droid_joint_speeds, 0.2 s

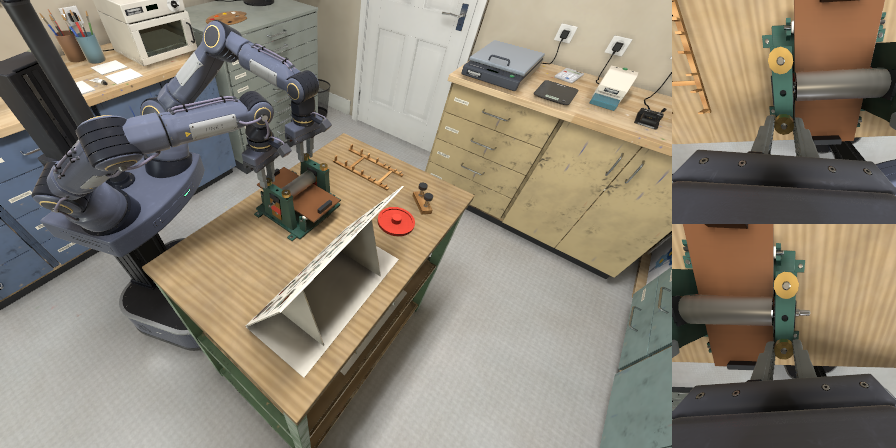R joints -13 55 39 64 -46 87 67, 523 38 149, 0 0 -100, -25 -97 0, 23. L joints 2 43 21 63 -34 83 -9, 583 191 150, 0 0 -100, -49 -87 0, 25. Torso joints 481. Base. Camera 914 -609 777, -18 65 -74, 95 30 4

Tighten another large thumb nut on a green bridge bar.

[-0.10, -0.06, -0.24, -0.01, 0.17, -0.07, 1.08, 0.67, 0.08, 0.03, 0.17, 0.00, -0.12, 0.04, -1.11, 0.67, 0.001, 0.000, 0.000, 0.00]
